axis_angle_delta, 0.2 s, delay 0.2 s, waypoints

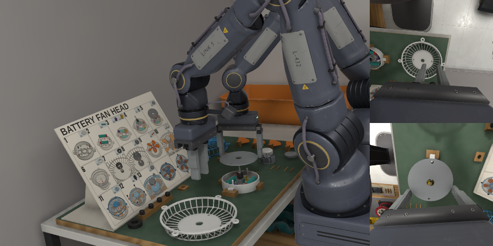R 401 -53 115, 0 0 -100, 98 19 0, 104. L 343 260 185, 0 0 -100, -1 100 0, 26. Base. Camera -223 1109 590, 55 -79 -27, -83 -54 -11

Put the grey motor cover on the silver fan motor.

right position: 0.0 0.0 -1.5; rotation: 0.30 -0.93 -0.19 1.0; gripper: 9.0
left position: -0.1 0.0 0.0; rotation: 0.43 -0.04 0.90 0.5
base: 0.0 0.0 0.0
